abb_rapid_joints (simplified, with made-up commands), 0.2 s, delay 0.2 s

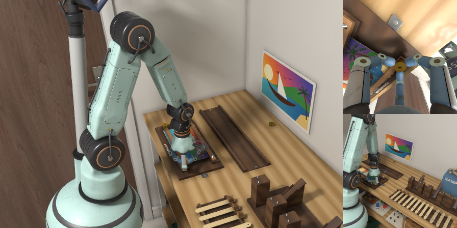R joints -14 9 144 -8 17 -168, 249 72 814, 0 0 -100, -98 -18 0, 23, tips 0 -20 133, 17 10 132, -18 10 133. Torso joints 201. Base. Camera -3 -901 1691, 19 82 -54, 95 -28 -10
MoveAbsJ [-14.4,9.3,143.9,-8.5,17.1,-168.2], v10, fine, tool0;
g_MoveTo 23.4;
Set_thumb [0.0,-19.5,132.6];
Set_index [16.9,9.8,132.5];
Set_middle [-17.6,9.6,132.9];
Set_torso [200.7];
Set_base [0.0,0.0,0.0];

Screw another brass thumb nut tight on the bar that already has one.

MoveAbsJ [-14.3,9.2,144.0,-8.3,17.1,-161.9], v10, fine, tool0;
g_MoveTo 6.1;
Set_thumb [0.0,-13.1,128.3];
Set_index [6.1,3.8,125.4];
Set_middle [-6.0,3.9,125.6];
Set_base [0.1,0.0,0.0];
